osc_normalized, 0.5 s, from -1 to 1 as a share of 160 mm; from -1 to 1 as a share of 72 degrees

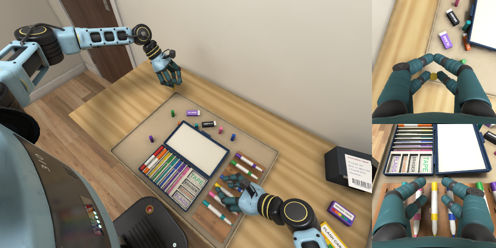R 403 -141 837, -12 75 -66, 99 17 0, 25, tips 19 -21 131, 19 21 131, -19 21 131, -19 -21 131. L 558 290 906, 22 -53 -82, -93 -37 -1, 0, tips 19 6 130, 19 -7 131, -19 -13 131, -19 12 131. Base. Camera 225 -176 1431, 35 43 -83, 75 -67 -3

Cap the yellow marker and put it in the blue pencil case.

[0.005, -0.002, -0.085, 0.000, 0.000, 0.000, 0.89, 0.000, 0.042, 0.000, 0.000, -0.044, 0.000, 0.000, -0.038, 0.000, 0.000, 0.038, 0.000, -0.003, -0.008, 0.095, 0.000, 0.000, 0.000, 1.00, 0.000, 0.000, 0.000, 0.000, 0.000, 0.000, 0.000, 0.000, 0.000, 0.000, 0.000, 0.000, 0.000, 0.000, 0.000]
